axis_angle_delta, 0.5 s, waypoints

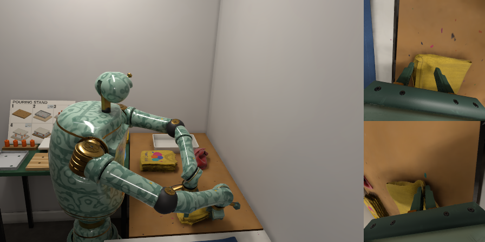R 570 -33 21, -10 50 -86, 17 -84 -51, 7. L 446 -71 67, -6 18 -98, -16 97 18, 52. Base. Camera 399 -1152 878, 0 94 -34, 100 2 7

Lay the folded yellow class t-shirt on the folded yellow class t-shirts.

right position: 0.0 0.0 -0.1; rotation: 0.94 0.30 -0.18 0.3; gripper: 0.6
left position: 0.1 -1.0 -2.5; rotation: -0.18 -0.90 -0.39 0.2
base: 0.0 0.0 0.0
